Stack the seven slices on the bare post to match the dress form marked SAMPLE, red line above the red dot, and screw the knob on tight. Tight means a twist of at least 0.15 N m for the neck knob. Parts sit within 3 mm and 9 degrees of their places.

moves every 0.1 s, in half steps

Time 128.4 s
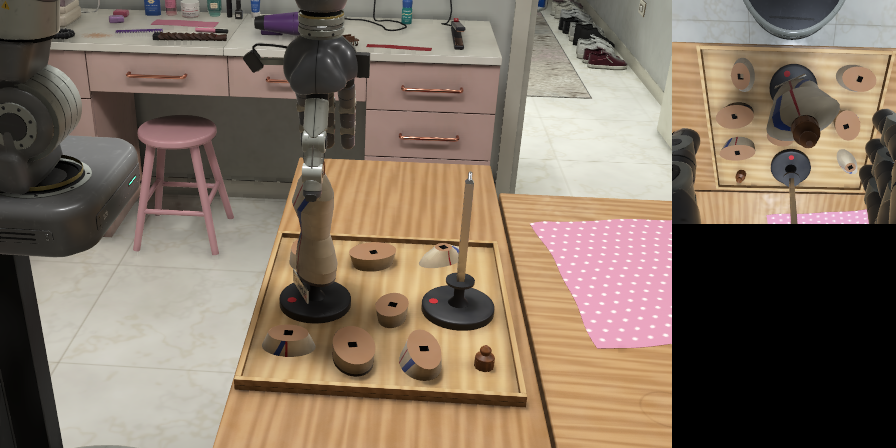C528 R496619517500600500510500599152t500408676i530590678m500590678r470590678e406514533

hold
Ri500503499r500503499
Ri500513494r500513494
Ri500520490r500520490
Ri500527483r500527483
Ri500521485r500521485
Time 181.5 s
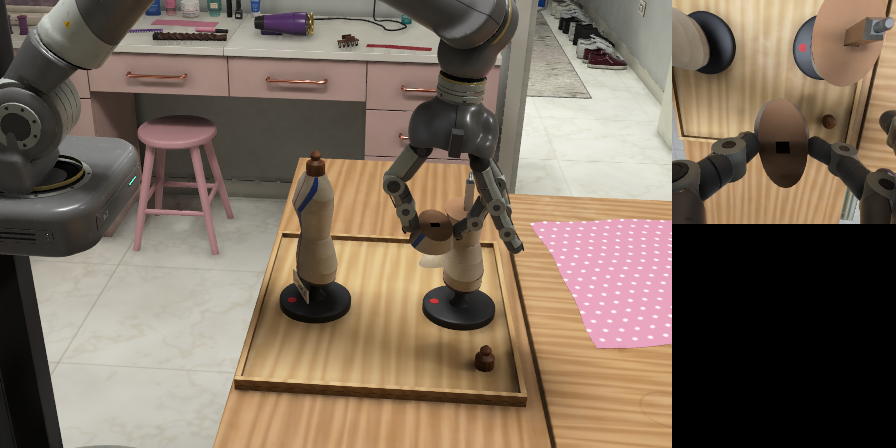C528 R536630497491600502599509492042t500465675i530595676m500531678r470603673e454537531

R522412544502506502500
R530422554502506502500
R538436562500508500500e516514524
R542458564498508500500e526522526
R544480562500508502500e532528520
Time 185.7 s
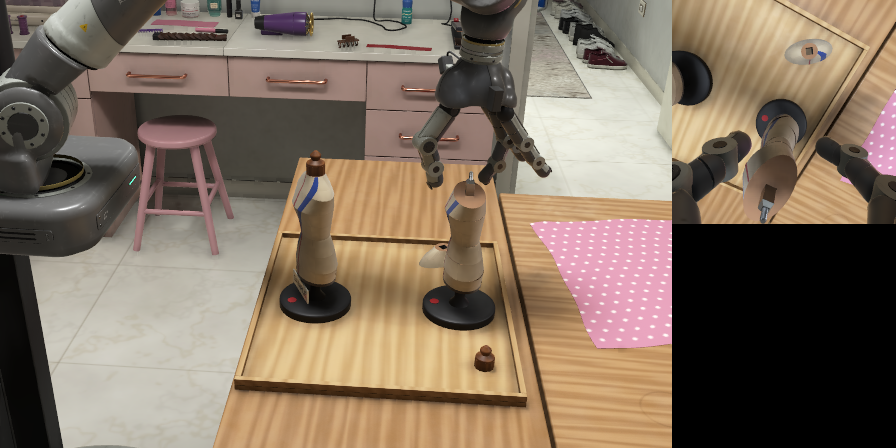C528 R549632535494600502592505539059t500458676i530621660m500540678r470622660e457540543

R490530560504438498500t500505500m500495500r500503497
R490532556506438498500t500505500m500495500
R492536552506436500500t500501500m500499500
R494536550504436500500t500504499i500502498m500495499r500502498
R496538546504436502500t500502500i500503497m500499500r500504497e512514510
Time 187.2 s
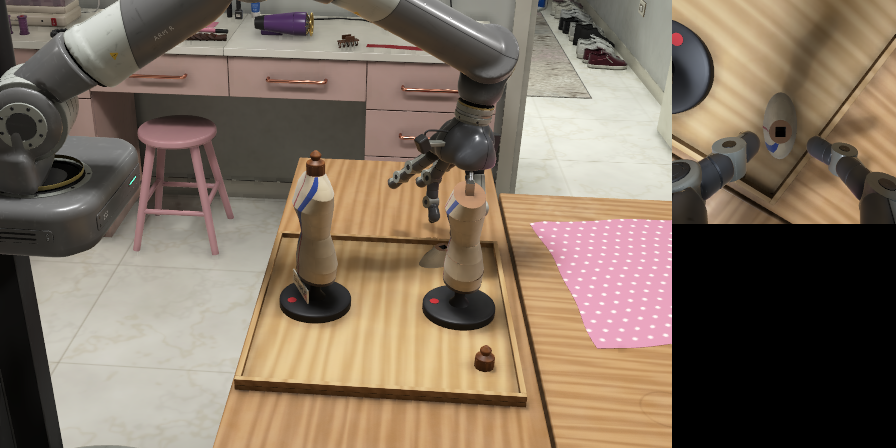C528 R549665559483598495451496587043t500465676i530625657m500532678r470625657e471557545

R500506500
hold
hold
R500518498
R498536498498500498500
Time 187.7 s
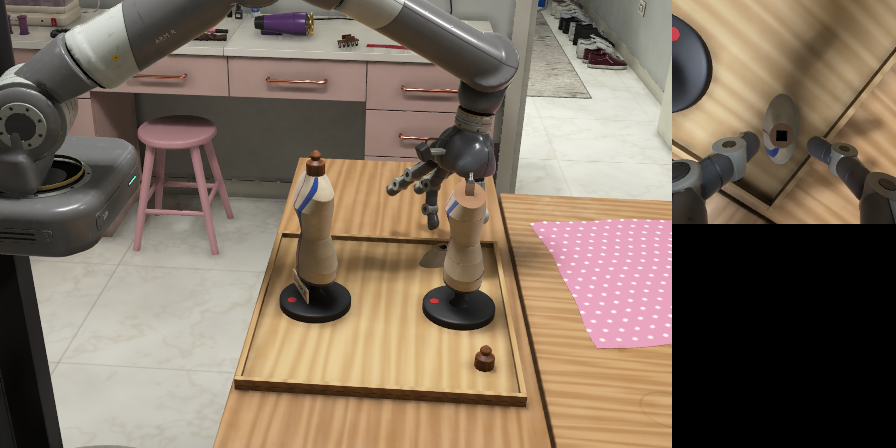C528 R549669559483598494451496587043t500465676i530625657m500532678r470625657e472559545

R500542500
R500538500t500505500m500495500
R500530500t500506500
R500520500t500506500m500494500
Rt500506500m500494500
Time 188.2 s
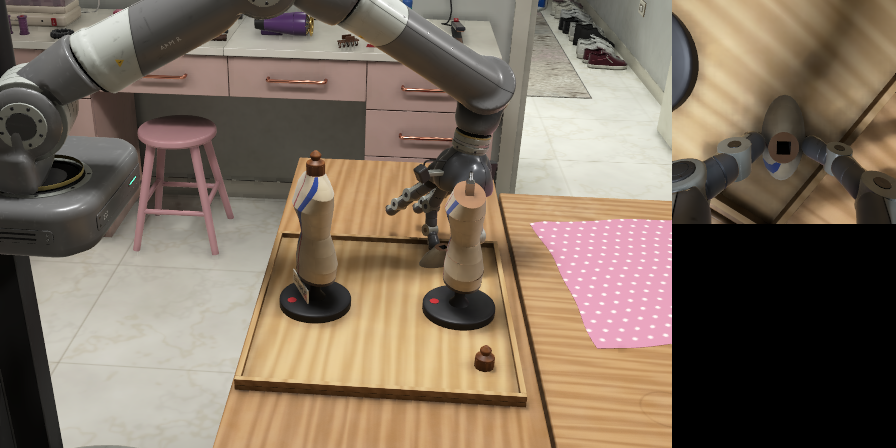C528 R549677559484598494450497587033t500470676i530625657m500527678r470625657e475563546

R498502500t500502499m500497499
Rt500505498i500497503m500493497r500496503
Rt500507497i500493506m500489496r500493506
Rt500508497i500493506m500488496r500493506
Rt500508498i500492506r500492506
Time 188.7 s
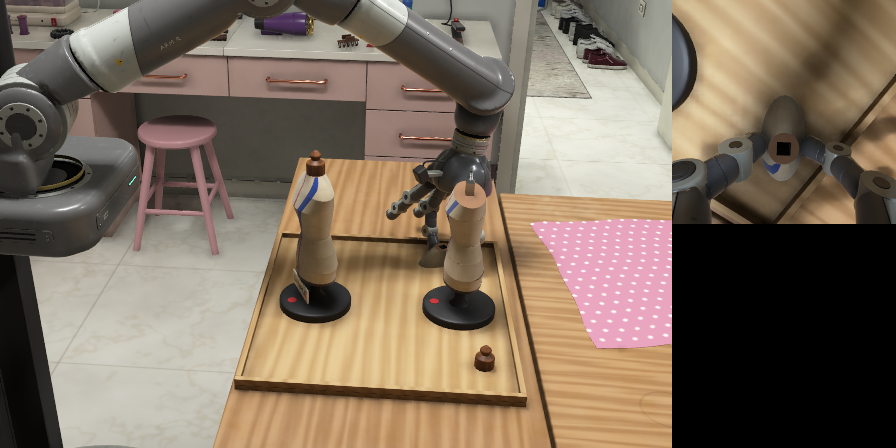C528 R549677559484598494450497587030t500472675i530619662m500526678r470618662e475562546

R500498500i500492506r500492506
R500496500i500492506r500492506
R500494500i500492505r500492505
R500494498i500492505r500492505
Ri500493504r500492505
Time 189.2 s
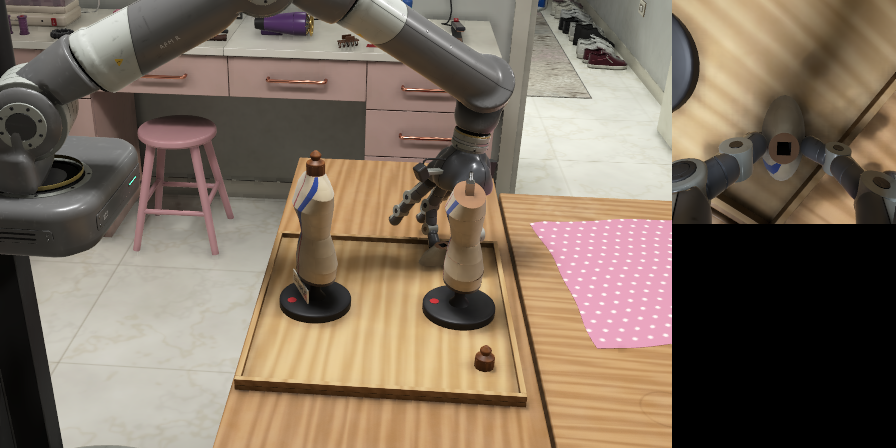C528 R549676559484598494450497587030t500472676i530606671m500526678r470606671e474562545

R500498500i500492504r500492505
Rr500493504
Ri500494503r500496502
R500496500t500509498i500495502m500486496
R500484500502502500500t500513496i500497501m500479493r500499500
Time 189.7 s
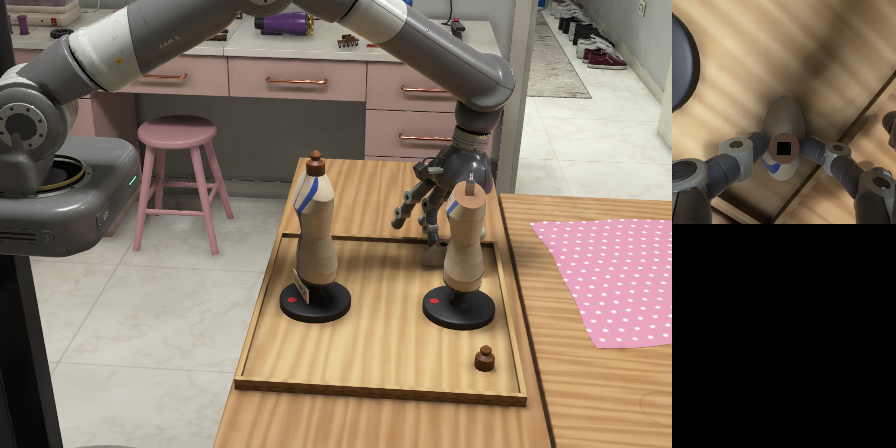C528 R549675559484598494451497587030t500472676i530597675m500525678r470598675e474562545

R498466500502506500500t500514495i500498501r500499500
R494442502500516498500t500515495m500478492r500498501
R490422502500528498500i500499501r500497501
R488412502502544498500
R488412498502556498500
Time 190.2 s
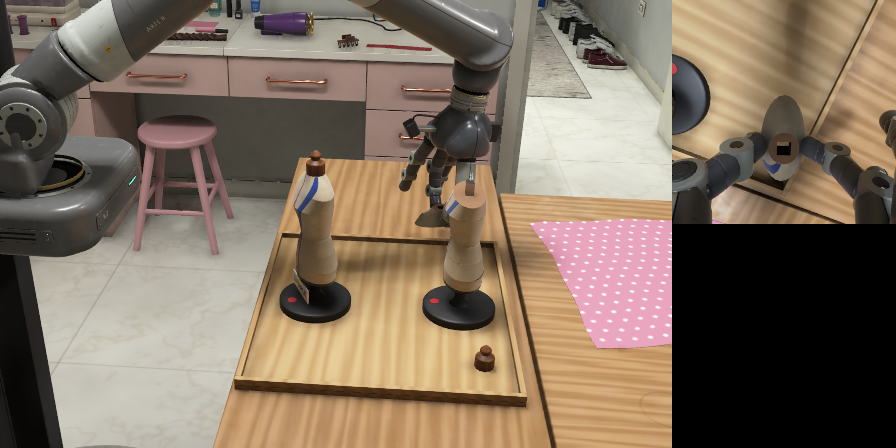C528 R547656560485599500477497597029t500472676i530595676m500525678r470595676e468552544

R494416490500562498500
R500422484500564498500
R508428474500564498500
R514430466500564498500
R516432458500562500500
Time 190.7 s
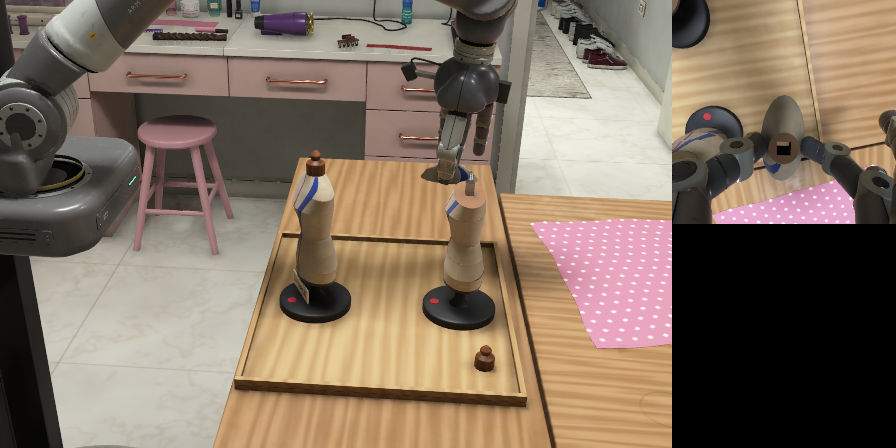C528 R548635553491599507538497592029t500472676i530595676m500525678r470594676e460542542

R516432452500562500500
R514436446500562498500e488486494
R510440444500562500500
R506446442502562500500
R504452436502562500500
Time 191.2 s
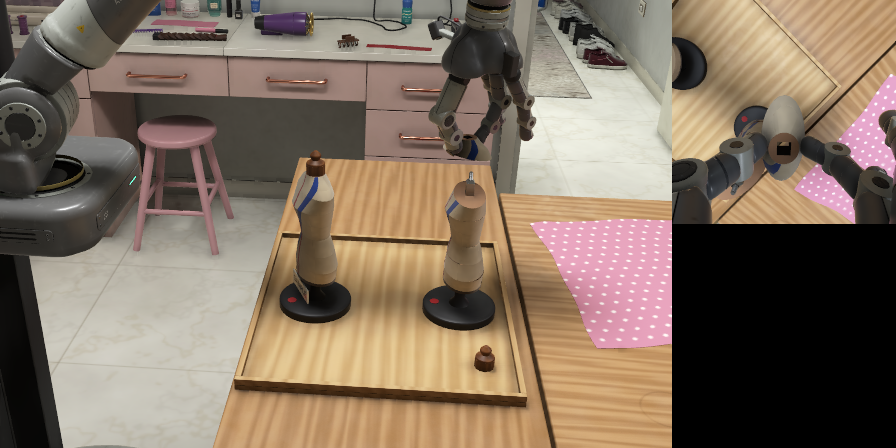C528 R551618538497599512584496553029t500472676i530595676m500525678r470594676e456539539

R500464432502562502500
R496476434504562502500
R494488440506558502500
R492494448506550500500
R494500460504536500500
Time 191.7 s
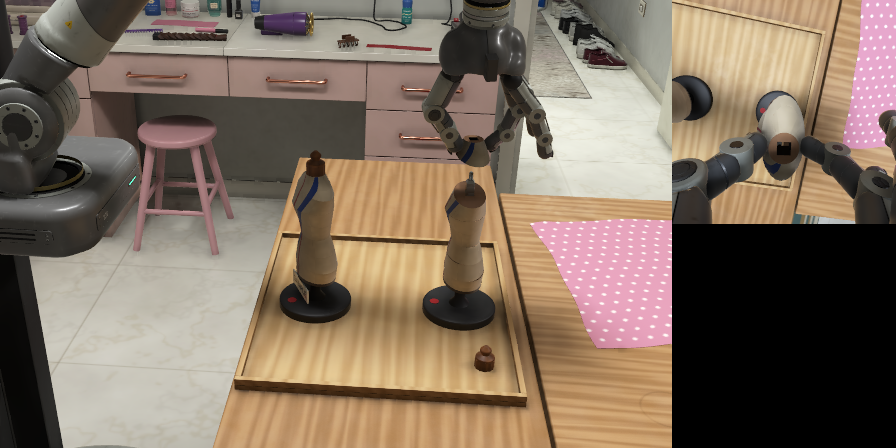C528 R550613521504599516600496502029t500472676i530595676m500525678r470594676e453536534

R494500472502524500500
R498502488500514500500
R500500496500504500500
hold
hold
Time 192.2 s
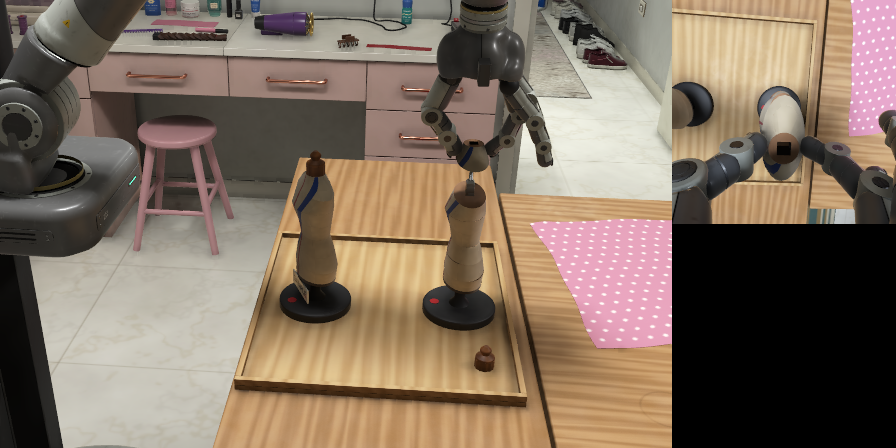C528 R550613519505598517600496493029t500472676i530595676m500525678r470594676e452535534

R500512500
R502522500498498500500
R502528500
R500528500
R498526500
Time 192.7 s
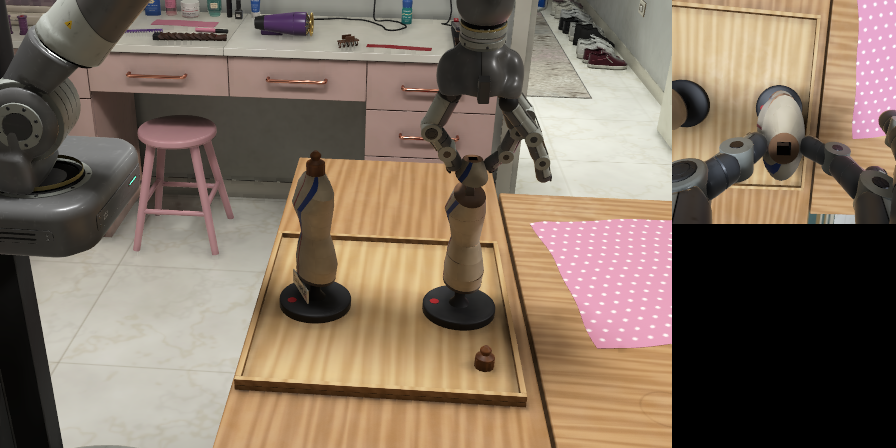C528 R550620519505599516600496494029t500472676i530595676m500525678r470594676e453536534

R500524500
R500528500
R500530500
R500522500
R500514500
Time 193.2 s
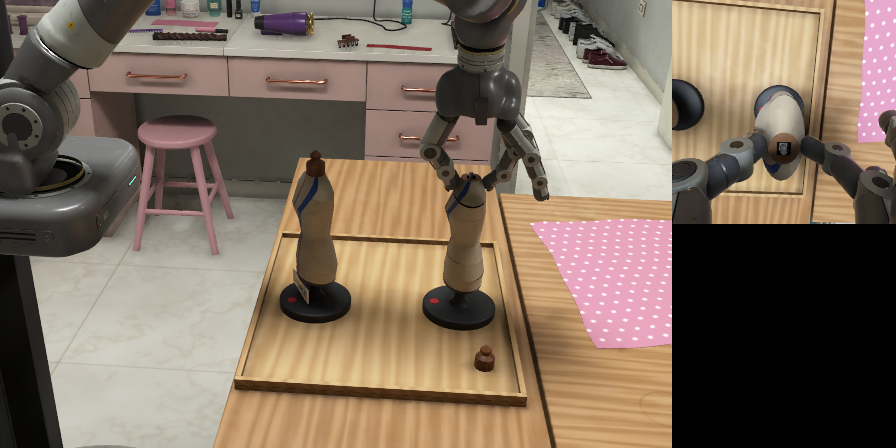C528 R550627519505599516600496494029t500472676i530595676m500525678r470594676e454537534

R500508500
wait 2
R500500500t500507498m500489497
Rt500499500m500499500
Rt500498500m500501500
R500500500t500497500m500502500
Rt500497500m500503500
Rt500493500i500508496m500507500r500509496
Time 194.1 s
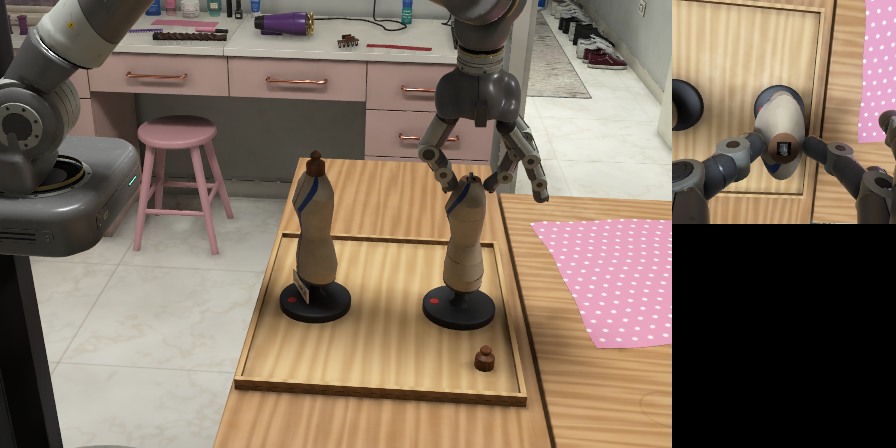C528 R550627519505599516600496494036t500469676i530595676m500528678r470595676e454537534

R500498500i500517491r500517491
R500486494500498500500t500496500i500517490r500517490
R500472484500496500500i500515490r500516489
R502490466496484502500i500512491r500514489
R506522448492468502500i500511491r500511492
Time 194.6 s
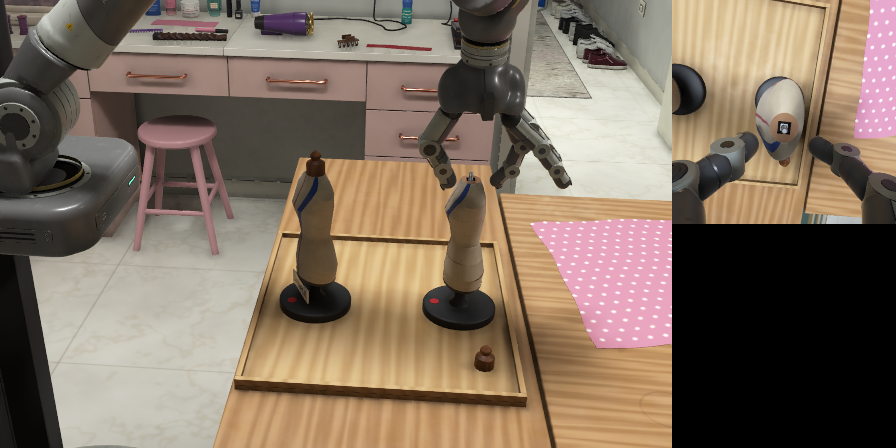C528 R550625513503599514600497504046t500464676i530619662m500534678r470619661e455537532

R510552436492460502500r500507495
R510566432490458500500t500503500i500504496m500498500r500503497
R510574434490458498500t500505500m500495500
R510578438490458498500t500505500
R510582440490460498500t500502500m500498500r500503497e530538480
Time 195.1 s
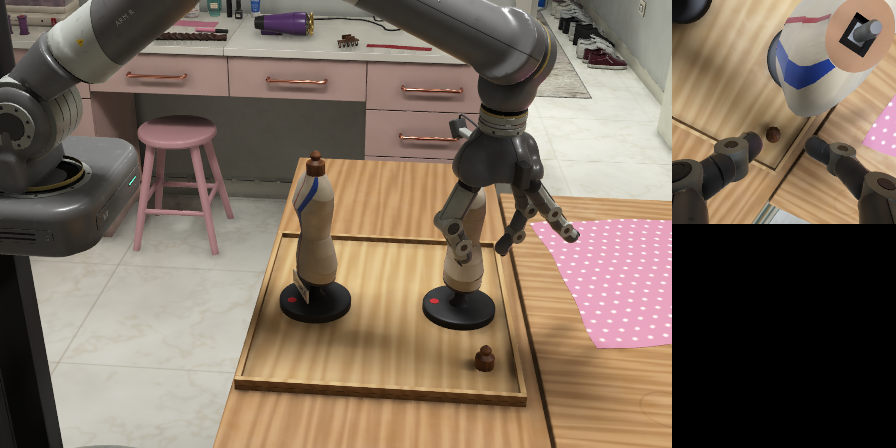C528 R553645495498600506590499544038t500468676i530624657m500530678r470620661e464548524

R510584442490462496500t500506499i500497503m500492498r500503498
R508580452492468496500t500502500i500501500m500497500r500505496
R504572460494474496500t500506499i500496503m500491498r500502498
R504558474496484496500t500499500i500501499m500503501r500502498
R502542488498492498500i500502498r500503497
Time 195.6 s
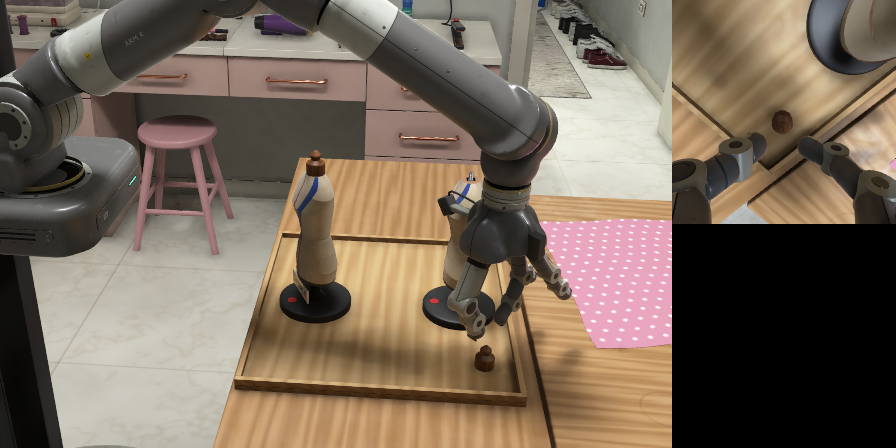C528 R555664484500600501576500564030t500472675i530620661m500525677r470621660e470557518

R500522498i500503497
R500508500i500505496
hold
hold
R498518500
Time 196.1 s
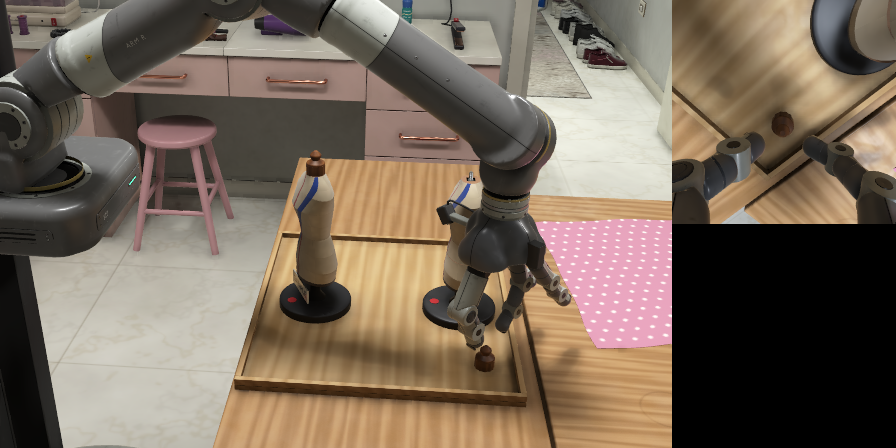C528 R555666484500600500576500565035t500470675i530623659m500528678r470622659e471558517

R498536500498502498500
R498544500
R500540502500500500500t500503500i500501499m500496500r500503498
R500530500t500509500m500495500
R500518500t500506500
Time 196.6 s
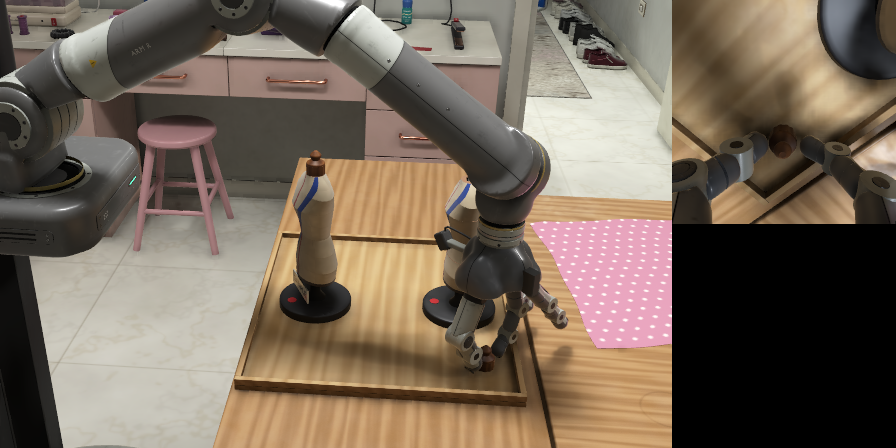C528 R555677484500600500576500564027t500474675i530623659m500525678r470624658e473562517

R498508500i500502498m500495500
Rt500499500m500495500
Rt500502500i500502498m500496499
Rt500508498i500499501m500488496r500494505
R500500500t500514495i500495504m500481492r500493506
Rt500514495i500492506m500480492r500492506
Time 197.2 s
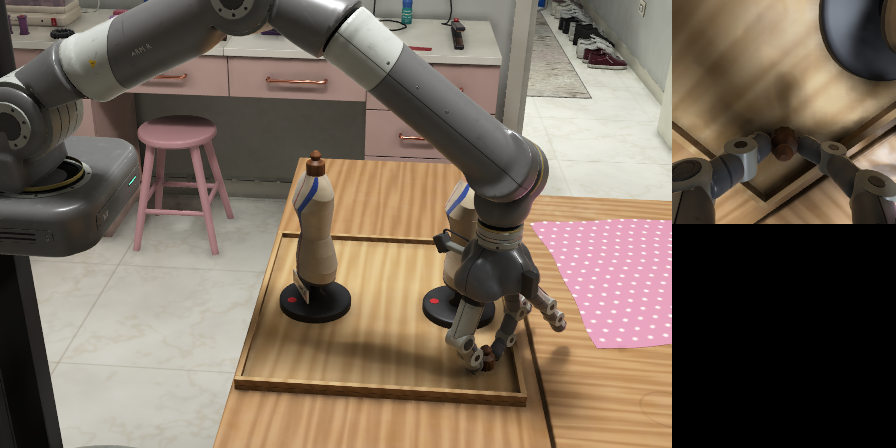C528 R555677484500600500576500564021t500477675i530620661m500522678r470620660e473562517

R500498500t500515495i500491507m500479492r500492506
R500482500500498500500i500492506r500492506
R502460502t500514495i500492505r500492505
R504436504502492500500i500495503r500492505
R508420506502484502500i500496502r500492505
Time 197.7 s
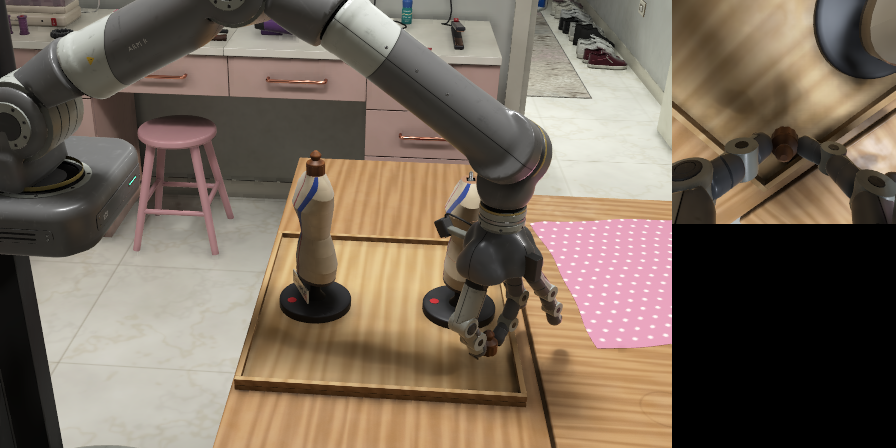C528 R555669485501600500574499567021t500477675i530607671m500521678r470608669e471559517

R514408512502478504500i500494503r500492505
R520402520504472506500i500494503r500492504
R522402532504470506500i500494503r500492504
R524406542502470504500i500494503r500494503
R522410552500470502500
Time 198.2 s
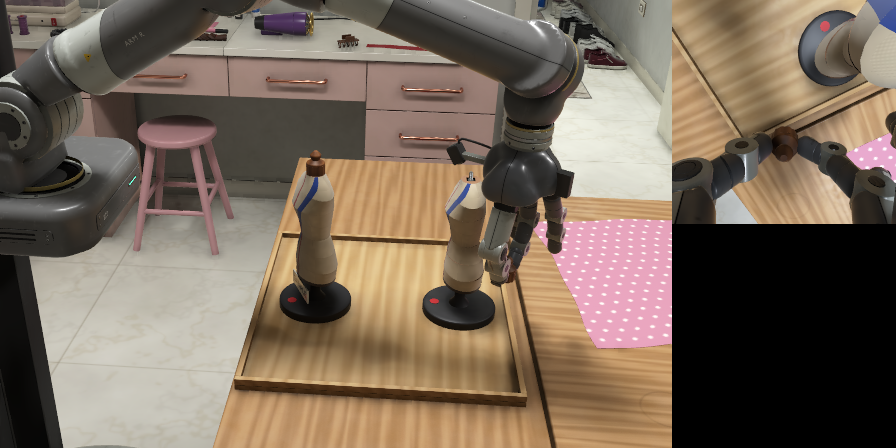C528 R560643491497600502555500584021t500477675i530599675m500521678r470597675e469556518

R520414560500468500500
R512422562500462500500i500497501
R502432560498454500500
R492444552498446498500
R484454542500440498500
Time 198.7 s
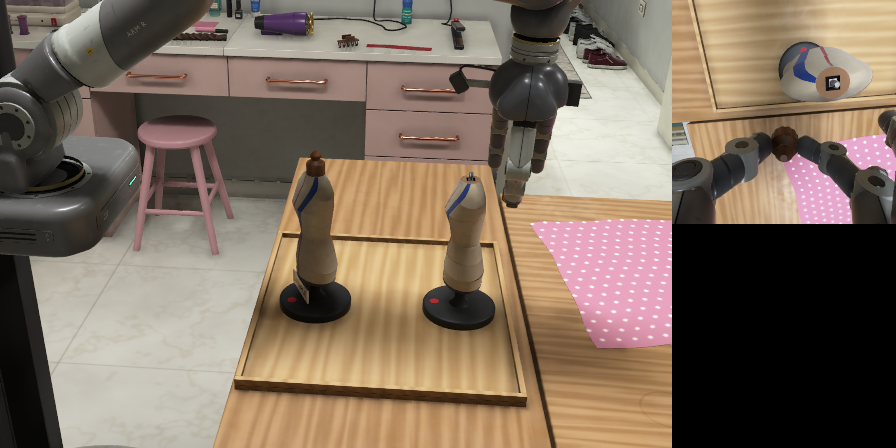C528 R562622508498600500516501599021t500477675i530594676m500521678r470595676e466551525

R478466534500438500500
R474474530500436500500e468462512
R470480528502436498500e464460510
R466484526502440498500e462462504
R468488522500446500500
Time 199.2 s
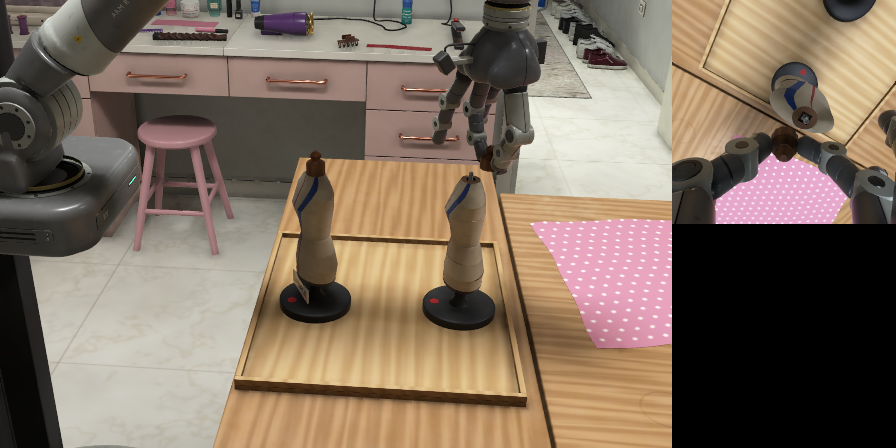C528 R555615516500600499456501590021t500477675i530594676m500521678r470595676e457540527

R474492520500452500500
R480496516502464500500
R484496510500476500500
R492498504500488500500
hold
